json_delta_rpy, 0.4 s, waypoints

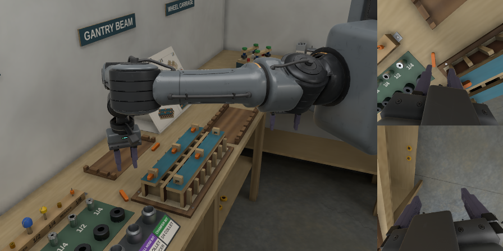R 533 -196 854, 0 0 -100, -43 -90 0, 94. L 399 543 960, 0 0 -100, -13 -99 0, 38. Base. Camera -483 755 1551, 80 -39 -46, -44 -90 -1

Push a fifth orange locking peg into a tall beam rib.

{"right": {"position": {"x": 0.3, "y": -0.2, "z": 0.1}}, "left": {"position": {"x": 7.3, "y": 16.9, "z": -41.0}, "rotation": {"roll": -0.1, "pitch": 0.0, "yaw": 13.0}}}
